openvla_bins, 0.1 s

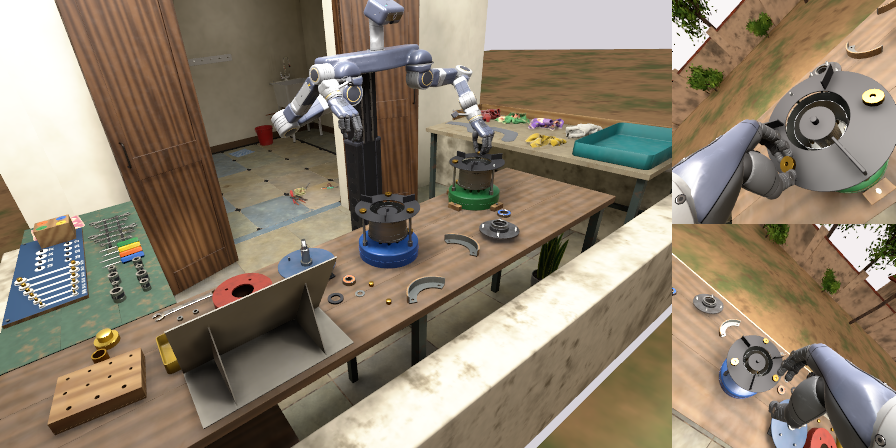R 51 -310 1336, 9 88 47, 62 32 -72, 38, tips 15 20 125, 24 73 125, 6 73 126, -10 40 66, -21 39 60. L 661 -333 1726, 9 88 47, -45 -39 80, 16, tips 16 -30 124, 24 -62 125, 6 -62 125, -10 -40 59, -21 -40 54. Base. Camera 782, -9 -88 -47

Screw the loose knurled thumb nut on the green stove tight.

128 128 128 128 128 128 101 128 128 128 128 128 128 128 128 128 128 128 128 128 128 128 128 128 128 129 136 132 4 128 128 128 128 128 128 128 128 128 128 128 128 128 128 128 128 128 128
